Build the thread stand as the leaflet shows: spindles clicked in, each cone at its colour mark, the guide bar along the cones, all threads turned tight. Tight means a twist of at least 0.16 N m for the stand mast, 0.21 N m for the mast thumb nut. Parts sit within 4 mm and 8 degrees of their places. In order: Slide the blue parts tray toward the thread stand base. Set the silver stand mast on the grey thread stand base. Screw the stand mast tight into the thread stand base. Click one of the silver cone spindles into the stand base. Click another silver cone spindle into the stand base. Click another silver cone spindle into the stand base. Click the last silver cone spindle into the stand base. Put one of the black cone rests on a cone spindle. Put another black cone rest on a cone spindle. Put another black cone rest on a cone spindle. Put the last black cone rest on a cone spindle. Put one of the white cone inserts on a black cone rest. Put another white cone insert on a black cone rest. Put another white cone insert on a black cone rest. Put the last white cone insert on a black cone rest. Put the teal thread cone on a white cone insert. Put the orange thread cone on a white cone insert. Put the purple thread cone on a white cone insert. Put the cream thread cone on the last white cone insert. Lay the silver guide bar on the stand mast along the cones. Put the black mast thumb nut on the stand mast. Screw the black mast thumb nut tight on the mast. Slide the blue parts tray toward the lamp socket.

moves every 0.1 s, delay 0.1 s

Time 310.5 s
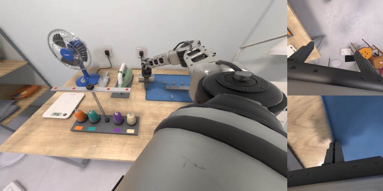C545 R509627396500600500600500493003e549537348 L374533217500600500436500423110e413485157 E449545

R528499504
R528499504
R528499505
R528499505
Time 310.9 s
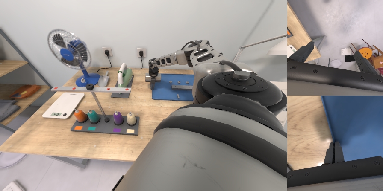C545 R521627398500600500600500493003e556537346 L374533217500600500436500423110e413485157 E449545

R527499504
R526499503
R522499503
R518499503
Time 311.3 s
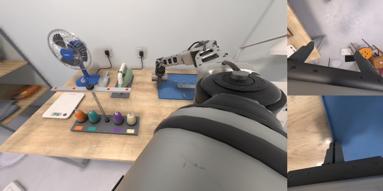C545 R533627400500600500600500493003e561537344 L374533217500600500436500423110e413485157 E449545

R513499502
R509499501
R505499501
R502499501500501500514
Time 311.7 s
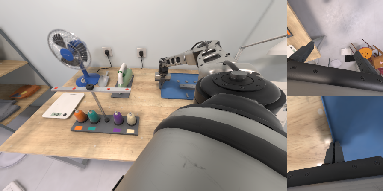C545 R538627400500600500600500493003e563536343 L374533217500600500436500423110e413485157 E449545

R501499500
hold
hold
hold
hold
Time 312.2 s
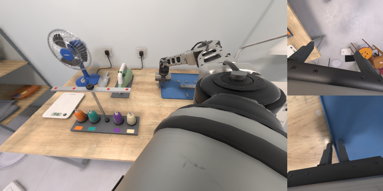C545 R538627401500600500600500492017e564536343 L374533217500600500436500423110e413485157 E449545

hold
hold
hold
R499500500
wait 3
R498488499500500500503
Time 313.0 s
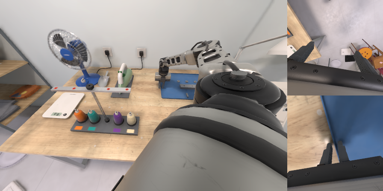C545 R538627400500600500600500492017e564536343 L374533217500600500436500423110e413485157 E449545

R495474497500500500515
R488464494
R481459490500500500512
R478457489
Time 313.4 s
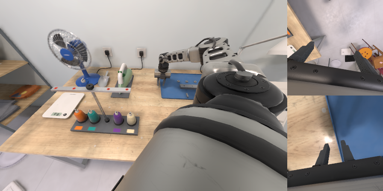C545 R535617399500600500600500492032e568533342 L374533217500600500436500423110e413485157 E449545

R479459489500500500506
R483468491
R488478494
R494489497
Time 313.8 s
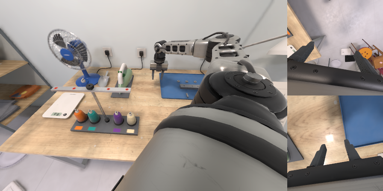C545 R526600395500600501600500492050e571530340 L374533217500600500436500423110e413485157 E449545

hold
hold
hold
hold
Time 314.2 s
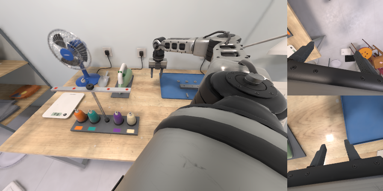C545 R525597394500600500600500492050e571530340 L374533217500600500436500423110e413485157 E449545

hold
hold
hold
hold
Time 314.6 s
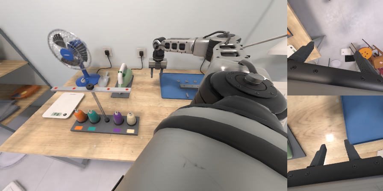C545 R525597394500600500600500492050e571530340 L374533217500600500436500423110e413485157 E449545

hold
hold
hold
hold
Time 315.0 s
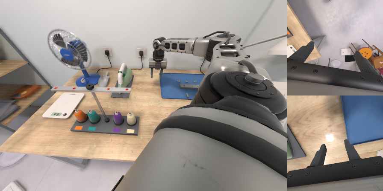C545 R525597394500600500600500492050e571530340 L374533217500600500436500423110e413485157 E449545

done
